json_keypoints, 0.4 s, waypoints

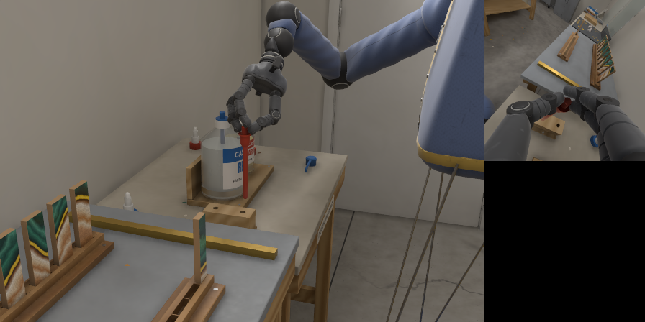R 543 161 279, -2 81 -58, 86 31 40, 2, tips 0 -11 176, 15 7 177, -15 20 178. Base. Camera 74 1331 667, 36 -86 -36, -92 -38 0
{"arm": {"points": [545.3, 64.0, 348.8, 533.2, 157.9, 274.3, 552.4, 164.8, 283.1], "thumb": [0.0, -11.1, 176.2], "index": [15.2, 7.2, 176.6], "middle": [-15.2, 19.8, 178.4]}, "base": [0.0, 0.0, 0.000]}

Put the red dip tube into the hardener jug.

{"arm": {"points": [525.5, -23.0, 395.2, 525.6, 72.0, 321.1, 543.4, 76.1, 329.1], "thumb": [0.0, -5.6, 173.7], "index": [15.2, 6.2, 176.6], "middle": [-15.2, 12.3, 175.9]}}
